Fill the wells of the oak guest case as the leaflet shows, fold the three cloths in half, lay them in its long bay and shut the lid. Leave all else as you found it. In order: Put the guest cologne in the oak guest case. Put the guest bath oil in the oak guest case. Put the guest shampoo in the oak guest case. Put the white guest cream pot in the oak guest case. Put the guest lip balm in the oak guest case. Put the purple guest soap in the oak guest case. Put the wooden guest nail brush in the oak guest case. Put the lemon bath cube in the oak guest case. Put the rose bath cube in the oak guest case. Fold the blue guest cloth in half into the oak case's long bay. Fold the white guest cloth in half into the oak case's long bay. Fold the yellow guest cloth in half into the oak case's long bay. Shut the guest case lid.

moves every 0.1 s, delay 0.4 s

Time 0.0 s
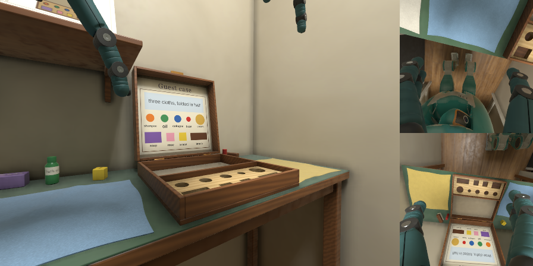C501 R547440334501600500426500433126t500425646i512574647m488574647e493413294 L464488288499600500574501567126t500575645i512426647m488426647e405440243 E458501

hold
E508500
E530499
E562499
E595498
E623498
E641497
E647497
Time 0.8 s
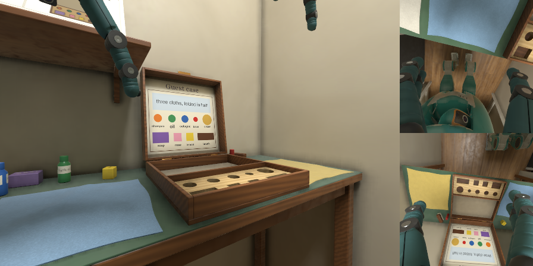C501 R554440331501600500421500438126t500425646i512574647m488574647e497413294 L468488290499600500578501562126t500575645i512426647m488426647e407440249 E462501

E642497
E625498
E598499
E562499
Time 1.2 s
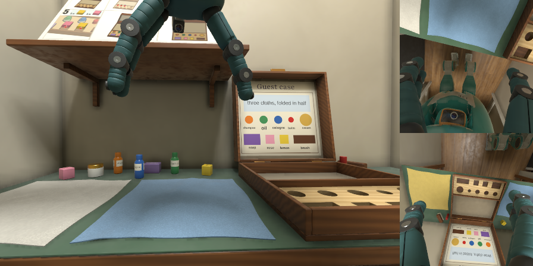C500 R599441291500600499401500486126t500425646i512574647m488574647e531414287 L504488298499600500599501515126t500575645i512426647m488426647e430440294 E492501

hold
hold
hold
hold
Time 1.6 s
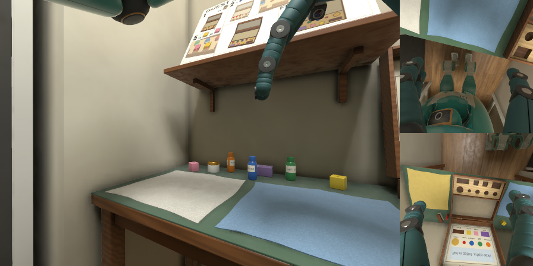C500 R618441234500600499407500537126t500425646i512574647m488574647e557414264 L539488288499600500593501463126t500575645i512426647m488426647e473440321 E522500

hold
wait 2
E488500
E463500
E437500
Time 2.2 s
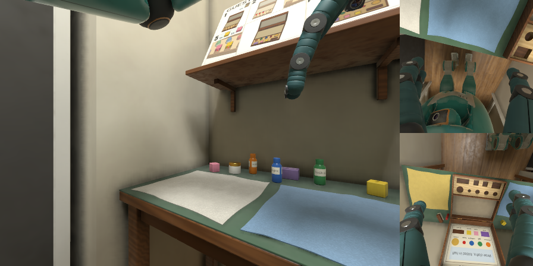C500 R618441225500600499410500544126t500425646i512574647m488574647e560414260 L543488285499600500590501457126t500575645i512426647m488426647e480440322 E526500

E424500
E435500
hold
hold
hold
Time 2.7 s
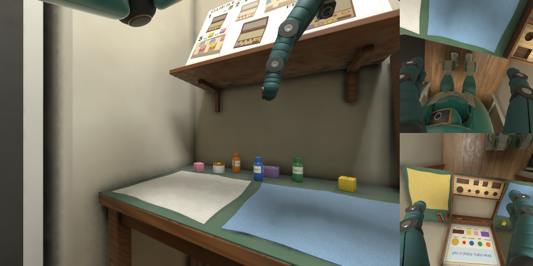C500 R617441244500600499404500528126t500425646i512574647m488574647e554414269 L533488291499600500596501472126t500575645i512426647m488426647e464440317 E516500

hold
hold
hold
hold
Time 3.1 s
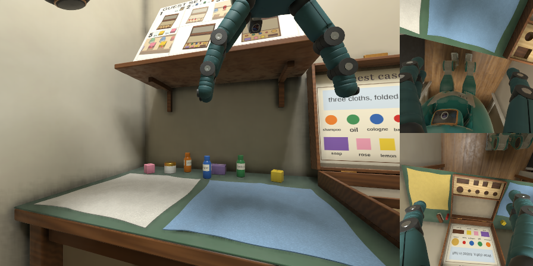C500 R612441264500600499401500511126t500425646i512574647m488574647e545414278 L521488296499600500599501489126t500575645i512426647m488426647e449440309 E506500

R500498500 L500498500
R500493499e505500506 L500493500e501499501
R500487498501500500500e508498510 L500486499501500500500e502495501
R500480499e509492508 L500480500e502488499
R500475499e506485502 L500475499e501484497
R500473498501500500500e503479496 L500472499e501480496
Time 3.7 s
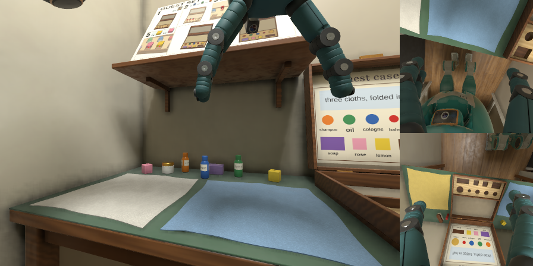C500 R612440265500600499401500510126t500425646i512574647m488574647e546414279 L521488296499600500600501490126t500575645i512426647m488426647e449440309 E506500

R500476498e500478494 L500476499501500500500e500480495
R500479499e498479494 L500479500e500481495
R500481500e498480495 L500480500e499481495
R500481499e498480495 L500480500e498480493
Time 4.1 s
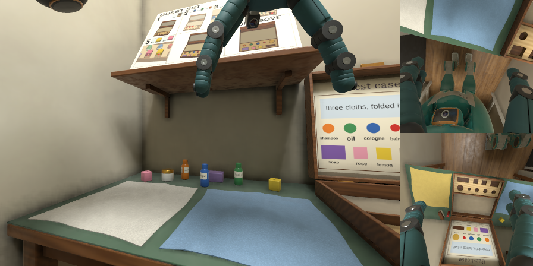C500 R611439264500600500401500510126t500425646i512574647m488574647e548417280 L521486295499600501600501490126t500575645i512426647m488426647e449443308 E506500

R499478499e498478493 L500478499e498477492
R499477499501500500500e497477491 L500478499e498476490
R500477499e498477490 L500478499501500500500e498476488
R501479500e497479489 L500480500e498477487
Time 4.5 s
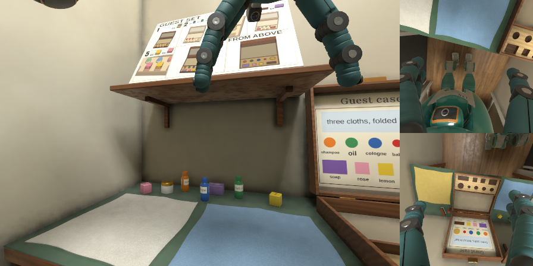C500 R611439262500600501401500510126t500425646i512574647m488574647e548418276 L521486293499600502600501490126t500575645i512426647m488426647e449444304 E506500

R501482502499500500500e497481488 L500482501499500500500e498479486
R500488504e496485489 L500489502e498485486
R500495505498500500500e496491492 L500497502498500500500e499492489
R501501505 L500503502e499500496
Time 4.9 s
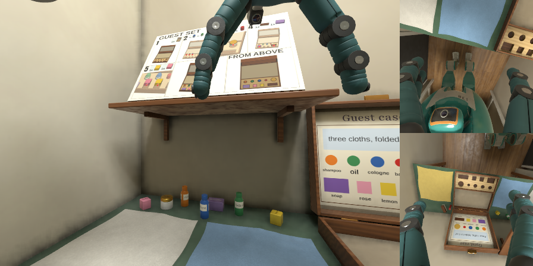C500 R611442259500600502401500510126t500425646i512574647m488574647e547420270 L521489291499600503600501490126t500575645i512426647m488426647e448446298 E506500

hold
R500500502
hold
hold
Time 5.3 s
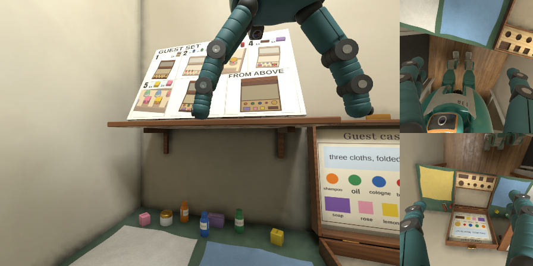C500 R611448260500600500401500510126t500425646i512574647m488574647e546425265 L521495291499600501599501490126t500575645i512426647m488426647e448451291 E506500

L500498499500500500500 E495503
R500499499 E475517
E444537
E410560
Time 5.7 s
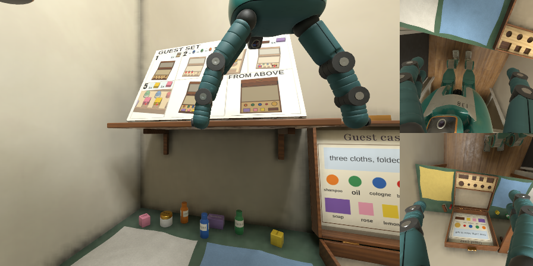C500 R611449261500600499401500510126t500425646i512574647m488574647e545426265 L521496291499600500600501490126t500575645i512426647m488426647e447452292 E506500

E383578
E370587
E371586
E388575
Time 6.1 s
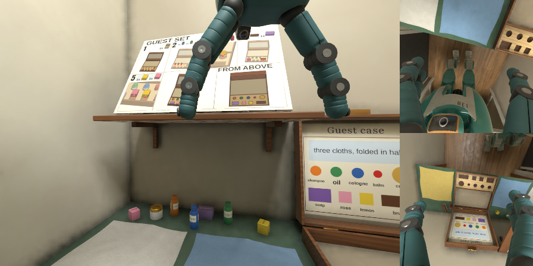C503 R608448270500600499400500501126t500425646i512574647m488574647e542425269 L515495292499600500600501499126t500575645i512426647m488426647e442450286 E501503

L500500500 E418555
hold
hold
hold
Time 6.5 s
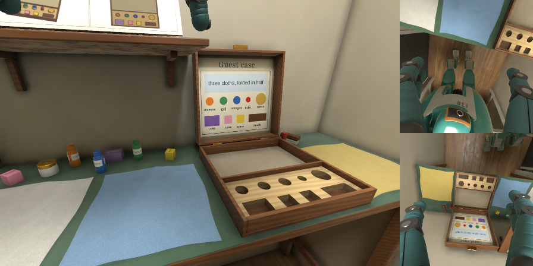C525 R566439322500600500416500445126t500425646i512574647m488574647e512415284 L476486288499600500583501555126t500575645i512426647m488426647e419441243 E467526

hold
hold
hold
hold
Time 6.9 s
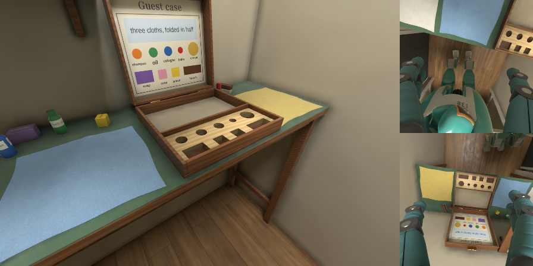C534 R544435334501600500430500429126t500425646i512574647m488574647e500412286 L464482282499600499570501572126t500575645i512426647m488426647e418438226 E455534

B500499499
B501494494
B501487486
B501479479
B502473473
B502469469
